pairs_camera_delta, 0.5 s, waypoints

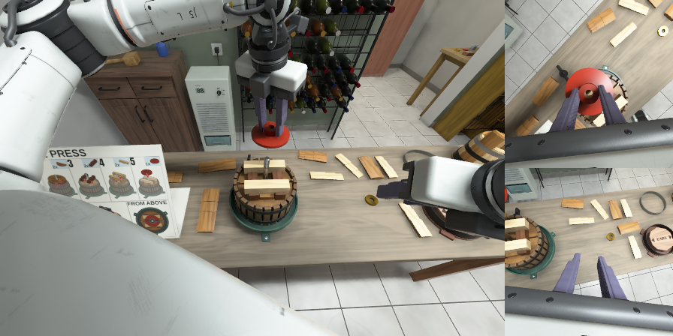R 268 50 330, 15 16 97, 96 22 -19, 35. L 48 -106 462, 11 51 86, 82 44 -36, 39. Base. Camera 575, 0 -64 -76

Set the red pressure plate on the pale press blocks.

R: position x=+0 y=+0 z=+0 rotation rx=+0.1 ry=+0.0 rz=+0.0 | L: position x=-11 y=+53 z=-37 rotation rx=-0.1 ry=+4.0 rz=+4.7 grip=-10
